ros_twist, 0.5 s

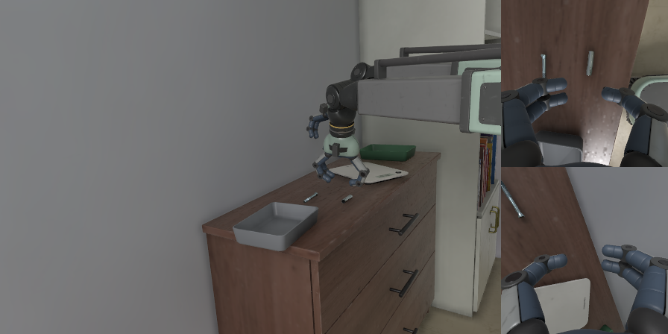R 687 -488 136, 60 1 -80, 71 -46 53, 45, tips 0 -32 130, 12 31 130, -12 31 130. L 575 -319 62, 12 -28 -95, -98 12 -16, 45, tips 0 32 130, 12 -31 130, -12 -31 130. Camera 313 636 348, 47 -85 -22, -88 -46 -9

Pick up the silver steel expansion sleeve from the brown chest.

right_twist: {linear: {x: 0.024, y: 0.004, z: -0.008}, angular: {x: -0.08, y: 0.00, z: 0.10}}
right_gripper: {position: 0.046}
right_thumb: {thumb_x: 0.000, thumb_y: 0.000, thumb_z: 0.000}
right_index: {index_x: 0.000, index_y: 0.000, index_z: 0.000}
right_middle: {middle_x: 0.000, middle_y: 0.000, middle_z: 0.000}
left_twist: {linear: {x: -0.001, y: -0.021, z: -0.039}, angular: {x: 0.20, y: 0.00, z: -0.05}}
left_gripper: {position: 0.046}
left_thumb: {thumb_x: 0.000, thumb_y: 0.000, thumb_z: 0.000}
left_index: {index_x: 0.000, index_y: 0.000, index_z: 0.000}
left_middle: {middle_x: 0.000, middle_y: 0.000, middle_z: 0.000}
